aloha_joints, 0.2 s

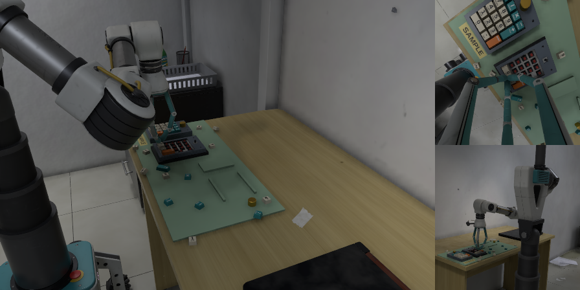R joints 44 29 -74 123 50 -104 143, 403 -25 58, 1 -1 -100, 51 -86 1, 0, tips 0 -6 200, 5 3 201, -6 3 200. Torso joints 401. Base. Camera 222 -960 528, 32 82 -47, 93 -37 -2
[0.762, 0.500, -1.289, 2.154, 0.868, -1.810, 2.493, 0.00, 0.000, -0.006, 0.200, 0.005, 0.003, 0.201, -0.006, 0.003, 0.200, 0.401, 0.000, 0.000, 0.000]

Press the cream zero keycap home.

[0.775, 0.482, -1.302, 2.117, 0.877, -1.788, 2.489, 0.00, 0.000, 0.000, 0.198, -0.003, -0.002, 0.198, 0.002, -0.001, 0.197, 0.401, 0.000, 0.000, 0.000]
